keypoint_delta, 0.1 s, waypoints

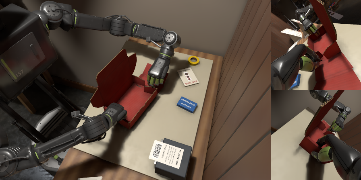R -113 848 458, 8 98 16, 44 -17 88, 4, tips 17 41 124, 23 61 124, 6 58 124, -10 44 56, -22 42 51. L 51 838 628, -12 97 -20, 50 24 83, 0, tips 15 -42 123, 24 -51 125, 5 -49 124, -10 -41 60, -22 -40 54. Base. Camera 895, -3 81 58, 100 3 0

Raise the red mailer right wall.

R501513499496499506493501498t502528486i499488496m500490495r500499501l500500500 L490501481499501500499501500t499498500i499501500m500500500r499499499l500500500 B500501500
